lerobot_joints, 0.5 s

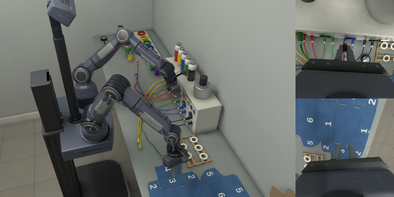R joints 23 20 -20 95 -24 43 48, 385 -559 156, 6 -25 -97, -97 -26 0, 24. L joints -16 55 22 76 -58 56 59, 593 -27 157, 36 0 -93, -1 -100 -1, 13. Torso joints 585. Base. Camera 19 -1293 1301, 22 73 -65, 96 -29 0
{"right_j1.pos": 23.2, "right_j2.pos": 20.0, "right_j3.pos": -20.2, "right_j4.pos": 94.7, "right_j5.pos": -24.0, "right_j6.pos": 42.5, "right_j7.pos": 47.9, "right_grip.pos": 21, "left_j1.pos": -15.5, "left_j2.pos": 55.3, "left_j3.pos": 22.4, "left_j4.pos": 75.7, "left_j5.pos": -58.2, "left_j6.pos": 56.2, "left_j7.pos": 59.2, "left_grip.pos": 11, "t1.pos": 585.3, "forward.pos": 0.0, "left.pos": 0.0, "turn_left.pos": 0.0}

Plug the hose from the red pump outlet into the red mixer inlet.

{"right_j1.pos": 22.9, "right_j2.pos": 20.0, "right_j3.pos": -20.3, "right_j4.pos": 94.9, "right_j5.pos": -24.2, "right_j6.pos": 42.5, "right_j7.pos": 48.3, "right_grip.pos": 21, "left_j1.pos": -15.4, "left_j2.pos": 55.1, "left_j3.pos": 22.4, "left_j4.pos": 75.9, "left_j5.pos": -58.2, "left_j6.pos": 56.1, "left_j7.pos": 59.2, "left_grip.pos": 0, "t1.pos": 585.3, "forward.pos": -0.1, "left.pos": -0.1, "turn_left.pos": 0.0}
